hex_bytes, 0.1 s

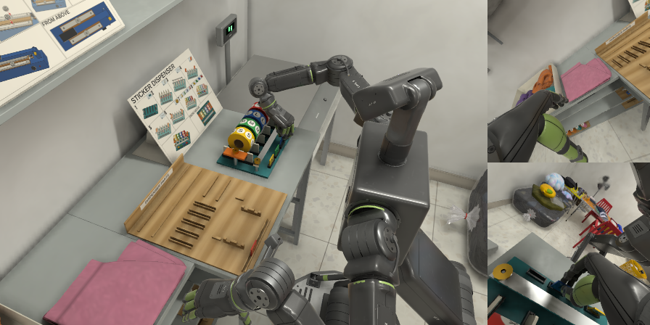R 153 946 1180, 0 100 0, 92 0 -40, 1, tips 15 38 124, 23 53 126, 6 55 125, -10 41 60, -21 40 55. L -49 772 378, 1 100 0, 95 -1 -31, 96, tips 15 12 123, 21 -106 124, 4 -106 125, -13 -107 122, -28 -104 102. Base. Camera 1792, 0 68 73, 100 0 0

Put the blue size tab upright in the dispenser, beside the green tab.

7EE7FA808800800800FFF800800800800800800800800800800800800800800800800800800800800800000800800800800800800800800800800800800800800800800800800
